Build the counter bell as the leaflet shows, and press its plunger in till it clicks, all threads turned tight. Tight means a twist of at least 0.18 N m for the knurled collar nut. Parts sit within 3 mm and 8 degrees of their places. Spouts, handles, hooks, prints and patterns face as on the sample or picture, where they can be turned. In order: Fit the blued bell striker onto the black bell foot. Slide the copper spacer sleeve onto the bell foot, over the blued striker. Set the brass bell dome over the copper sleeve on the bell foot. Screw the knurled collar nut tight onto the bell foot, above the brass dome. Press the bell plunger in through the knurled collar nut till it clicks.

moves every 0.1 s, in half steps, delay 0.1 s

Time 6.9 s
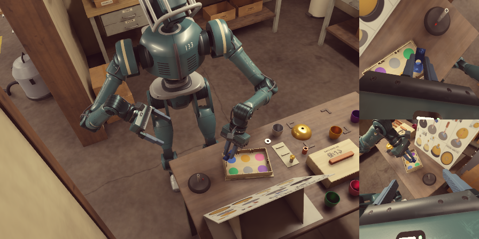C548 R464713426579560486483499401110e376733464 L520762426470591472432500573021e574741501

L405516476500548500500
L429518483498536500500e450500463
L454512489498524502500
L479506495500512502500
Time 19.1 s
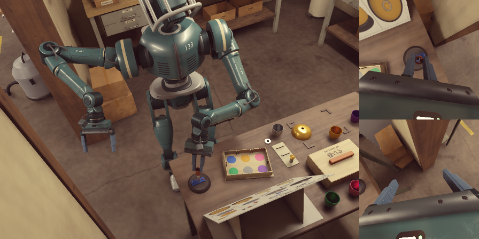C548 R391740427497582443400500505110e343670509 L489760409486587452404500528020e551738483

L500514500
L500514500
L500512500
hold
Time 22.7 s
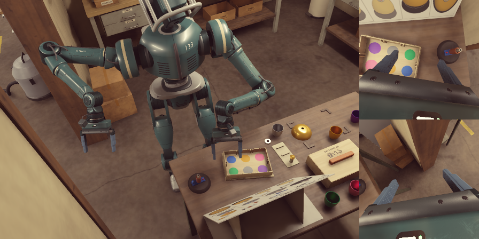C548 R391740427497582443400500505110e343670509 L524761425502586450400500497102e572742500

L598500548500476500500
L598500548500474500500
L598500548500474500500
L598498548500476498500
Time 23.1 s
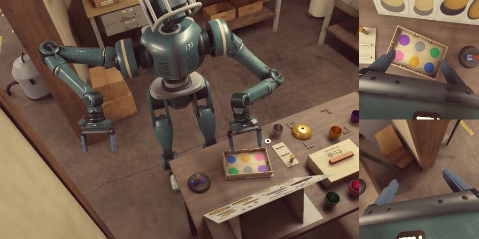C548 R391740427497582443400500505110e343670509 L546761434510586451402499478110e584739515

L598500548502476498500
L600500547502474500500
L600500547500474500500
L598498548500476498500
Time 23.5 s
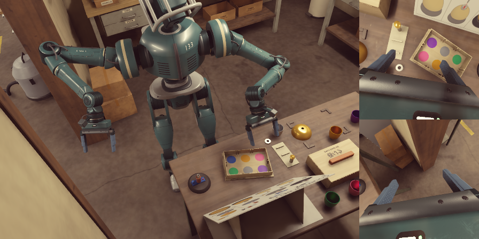C548 R391740427497582443400500505110e343670509 L567761444519587454408500461110e594732531

L598498548502476498500
L598498548502474500500
L599500550500474500500
L599504550500474500500
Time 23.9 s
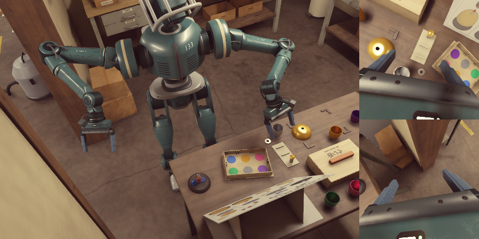C548 R391740427497582443400500505110e343670509 L589761454528587459417500444110e601718545

L596512548500474498500
L588532543500476498500
L577548541500476500500
L559546531500480500500
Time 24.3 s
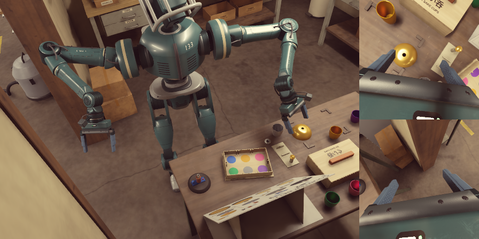C548 R391740427497582443400500505110e343670509 L608766464535586464429500430110e605698554

L542534522500486500500
L520518511
hold
hold
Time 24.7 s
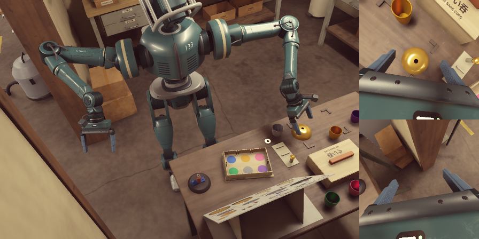C548 R391740427497582443400500505110e343670509 L616772468538587467435500424110e605695554

hold
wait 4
L498518502500500500497
L501538504500500500495
L501552504
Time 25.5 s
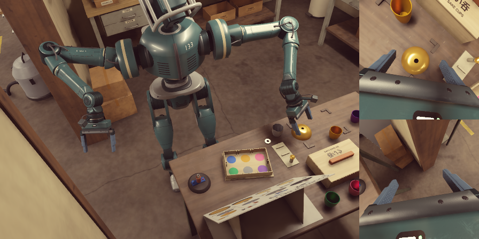C548 R391740427497582443400500505110e343670509 L616773468538587467435500424108e605696554

L503554504
L501546504
L500534502
L498516500
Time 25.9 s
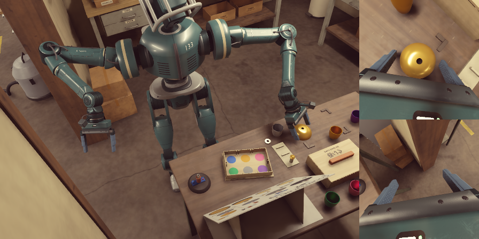C548 R391740427497582443400500505110e343670509 L616785468538587467435500424105e604705554

hold
L500502500502500498500
L502502500502500500491
L502502500
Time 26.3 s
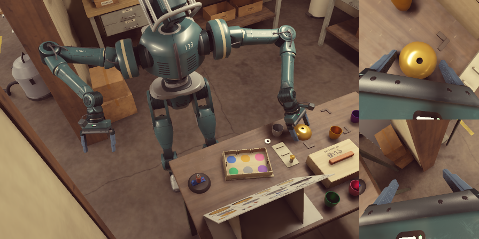C548 R391740427497582443400500505110e343670509 L616786468538586467435500424105e603707554

hold
hold
hold
hold
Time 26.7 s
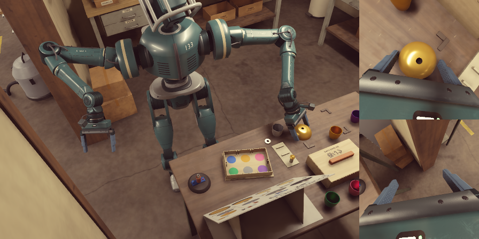C548 R391740427497582443400500505110e343670509 L616786468538587467435500424097e603707554

L502502502500498498485
hold
hold
L500502500502500500500
hold
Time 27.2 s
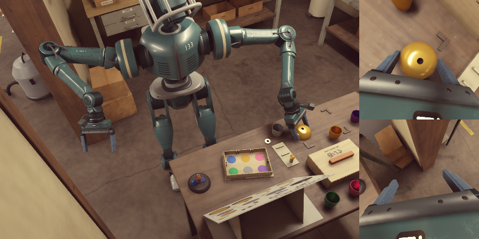C548 R391740427497582443400500505110e343670509 L616786468538586467435500424091e603707554

hold
L500480500
L500456500
L495428493500502500500
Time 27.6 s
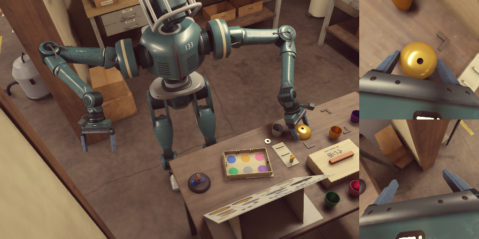C548 R391740427497582443400500505110e343670509 L616786468538587468435500424091e604707554

L482414491500506500500
L458414478498516500500
L434428468500524500500
L415452460500528500500
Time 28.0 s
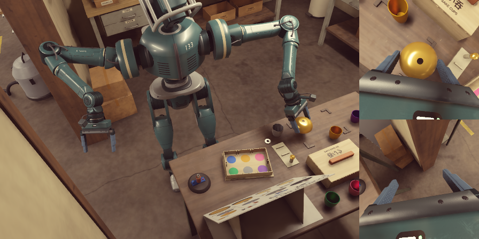C548 R391740427497582443400500505110e343670509 L612769466536587466431500427091e605693554

L404476456500528500500
L398492453500528500500
L395498451498528500500
L395498451498530500500
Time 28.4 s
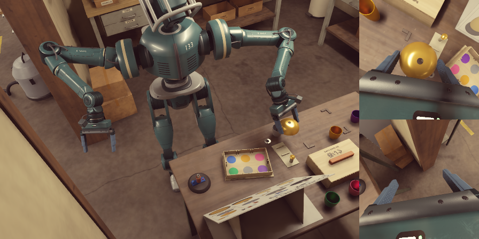C548 R391740427497582443400500505110e343670509 L592762458529587459418501443091e603712551

L396500453500530502500
L396500453500530502500
L396500453498528500500
L396500453498528500500
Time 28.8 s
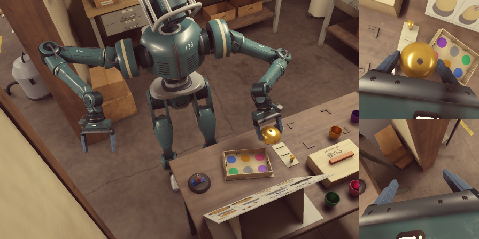C548 R391740427497582443400500505110e343670509 L569762448519587454407500463091e597730537

L396500455500528502500
L396500455500530502500
L396500455500530502500
L394500456498528500500
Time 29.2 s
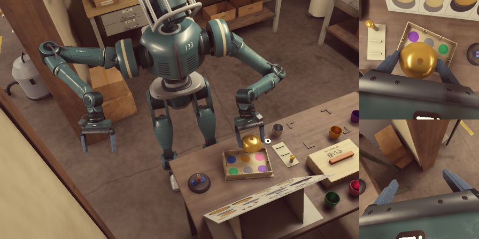C548 R391740427497582443400500505110e343670509 L547762438509587451401500484091e587739521

L394500456498528500500
L396500455500528502500
L398500457500530502500
L399506459498530500500
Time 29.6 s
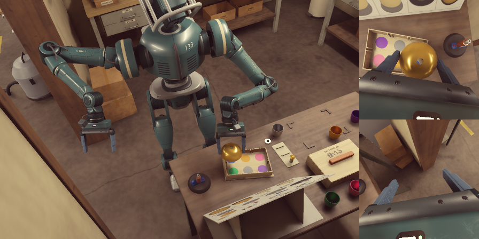C548 R391740427497582443400500505110e343670509 L524762429498587450400500505091e575743506

L403514460498528500500
L422516467500522502500
L446514478500514502500
L474508490
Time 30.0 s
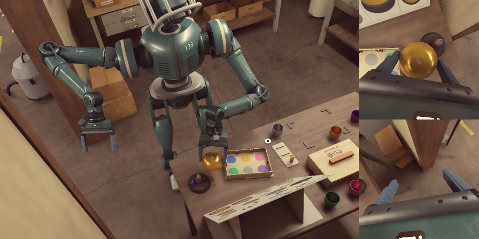C548 R391740427497582443400500505110e343670509 L504765421488587452403500525091e564744495

L493500497498502500500
hold
hold
hold
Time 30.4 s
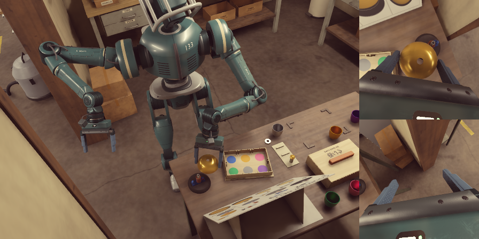C548 R391740427497582443400500505110e343670509 L500766419486586451404500528091e562744494

hold
hold
L502500502
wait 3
L486498486
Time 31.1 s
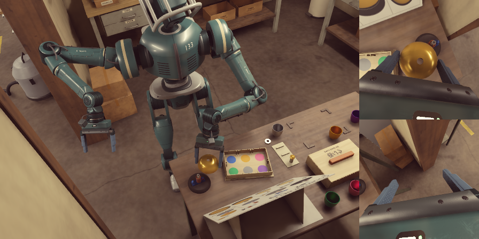C548 R391740427497582443400500505110e343670509 L501766420486586452404500528091e562744494

L471498472
L459498460
L455502456
L462514463
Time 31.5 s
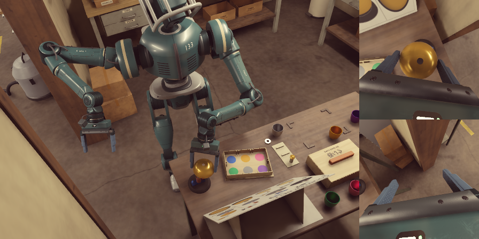C548 R391740427497582443400500505110e343670509 L494766413486587452404500528091e556743490

L472528474
L486536486
L495536497
L502526502
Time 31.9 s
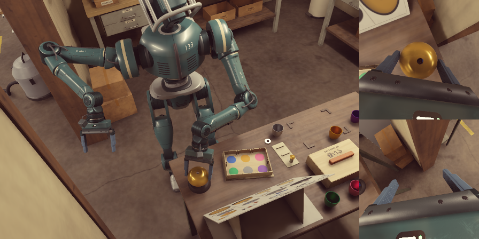C548 R391740427497582443400500505110e343670509 L489772408486586452404500528091e549743486

L502518502
L500514502
L500512502
L500506500
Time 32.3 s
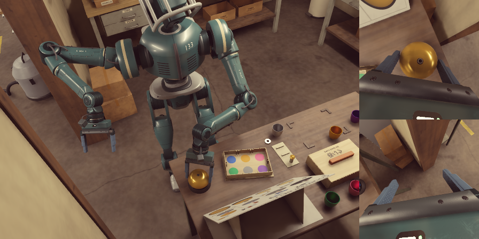C548 R391740427497582443400500505110e343670509 L489776408486586452404500528091e549745488

hold
hold
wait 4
L498496500
hold
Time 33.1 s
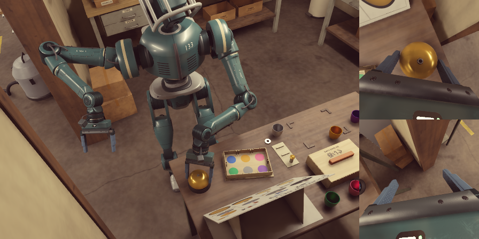C548 R391740427497582443400500505110e343670509 L489777408486586452404500528091e549745488

hold
hold
L500508500
L500514500
L500512502
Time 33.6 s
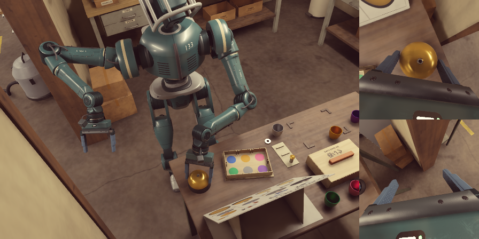C548 R391740427497582443400500505110e343670509 L489777408486586451404500528091e549745488

hold
hold
L500502500502500500515
hold
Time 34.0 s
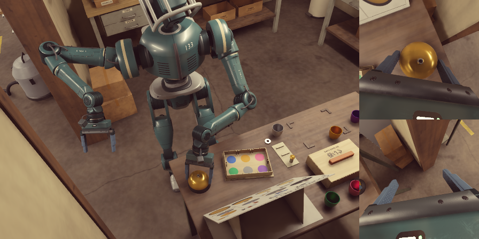C548 R391740427497582443400500505110e343670509 L489779408486586451404500528091e549745488

L500500500
hold
L500488500
L500470500
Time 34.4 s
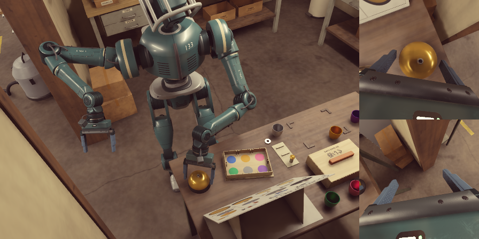C548 R391740427497582443400500505110e343670509 L489779408486587452404500528106e549745488

L504446501500500500487
L513428506502500500500
L536430521506500499460
L565450539512498498460e544488509
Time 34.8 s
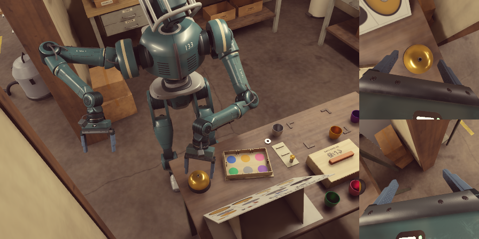C548 R391740427497582443400500505110e343670509 L491766410486587453404500528092e551742486

L585472550516498496462e557496526
L594490556516498496500
L596498558516498496500
L596502560517498495500
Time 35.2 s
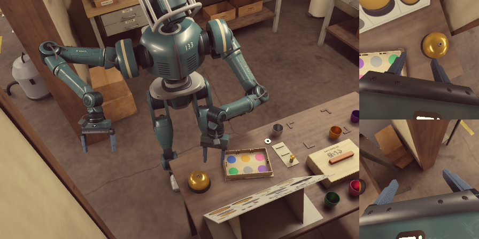C548 R391740427497582443400500505110e343670509 L509761420490592461404500526056e562740490

L594502558517498495500
L594504558518496497500
L596504560518496497500
L596500560516498496500e554486559
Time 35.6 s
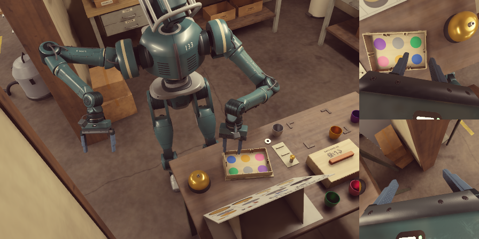C548 R391740427497582443400500505110e343670509 L530762432493596473403500524050e576738501

L596500560516498496500
L594500558516498496500
L594506556517498495500
L592514557517498495500
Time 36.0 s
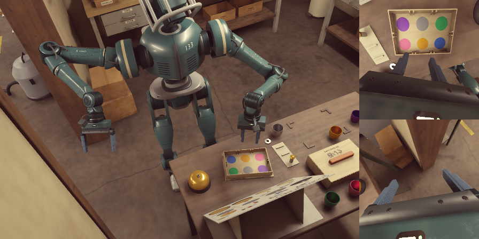C548 R391740427497582443400500505110e343670509 L548762443496598482403500523050e588734514

L587530553518496497500
L579550551516496498500
L563558541514498496500
L545548530512500496500
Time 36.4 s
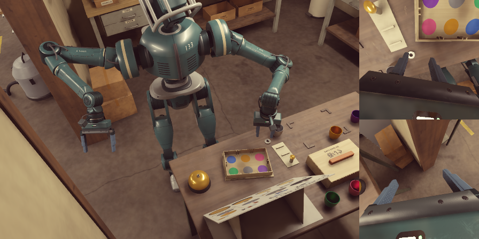C548 R391740427497582443400500505110e343670509 L568770456499600496402500521050e596728526

L525530516
L511514506
hold
hold
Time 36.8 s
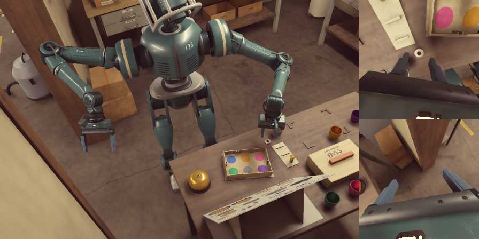C548 R391740427497582443400500505110e343670509 L573776458500600500402500521050e597727530

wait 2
L498514502500500500496
L498528502502500500491
L499540504
L501544504
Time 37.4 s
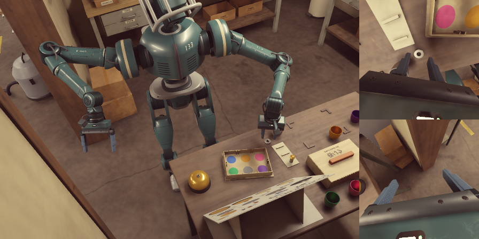C548 R391740427497582443400500505110e343670509 L573779459500600500402500521041e596728531

L501538504
L500526500
L500512500
L500504500
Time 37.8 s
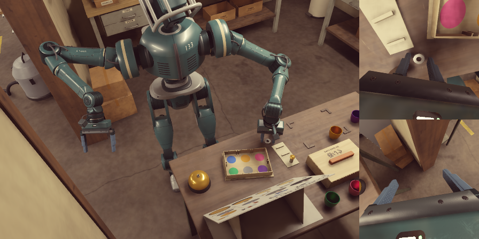C548 R391740427497582443400500505110e343670509 L573786459500600500402500521041e595731531

hold
L500500500500498500491
hold
hold
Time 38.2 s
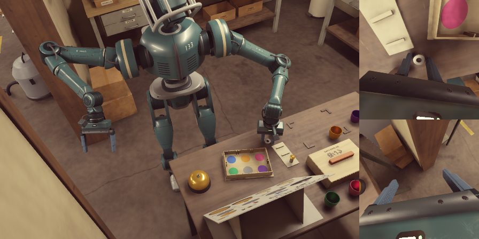C548 R391740427497582443400500505110e343670509 L573787459500600501402500520032e595731531

hold
L500500500500502500485
hold
hold
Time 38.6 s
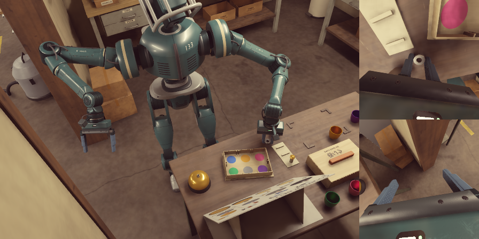C548 R391740427497582443400500505110e343670509 L573787459500600501402500521027e595731531

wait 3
L500480500
L500456498500498500500
L495432497500496500500
L489420492500492500500
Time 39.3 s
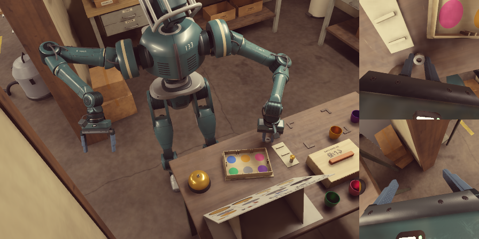C548 R391740427497582443400500505110e343670509 L573782459500600500402500520027e596729531

L469420481500476500500
L446432468500460502500e487500441
L427452457500450500500e483492426
L413470451500446500500e479484416
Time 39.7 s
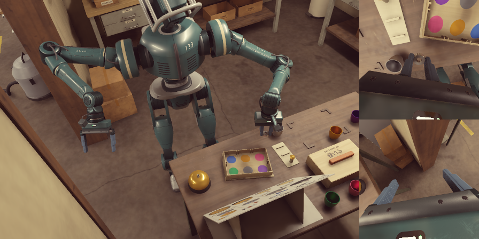C548 R391740427497582443400500505110e343670509 L566766455500600500400500503027e595728524

L409488447500444500500e473484415
L407498446500444500500e467482416
L407500446500444500500e461480417
L409500445500444500500e451490420
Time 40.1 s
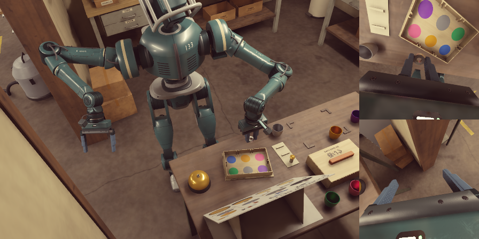C548 R391740427497582443400500505110e343670509 L547762445500600500407501464027e589724506

L409500445500444500500e444490424
L407500446500446500500e436494429
L407500446498446500500
L407502446498446500500
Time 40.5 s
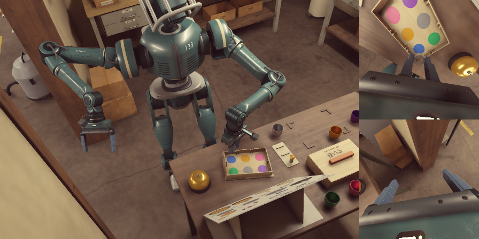C548 R391740427497582443400500505110e343670509 L527762434500600501429501430027e577722489

L409500445500444500500
L409500447500444500500
L409502447498446500500
L409504447498446500500
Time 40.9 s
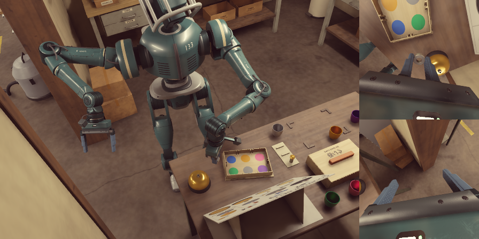C548 R391740427497582443400500505110e343670509 L507762422500600501463501407027e558722476

L415512448500450500500
L424518455500454498500
L444516466498464498500
L464512479498476500500
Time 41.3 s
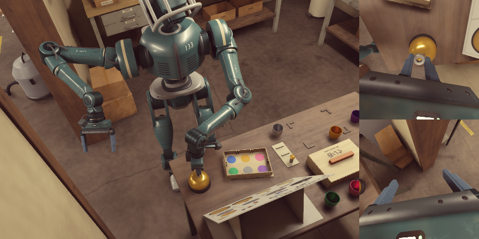C548 R391740427497582443400500505110e343670509 L489764412500600501499501400027e536720469

L482506489
hold
hold
hold
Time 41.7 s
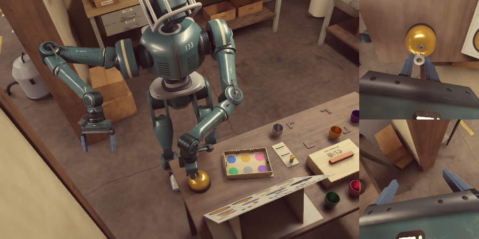C548 R391740427497582443400500505110e343670509 L483766409500600500510500400027e530718469

hold
hold
L502502500
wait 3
L514500502
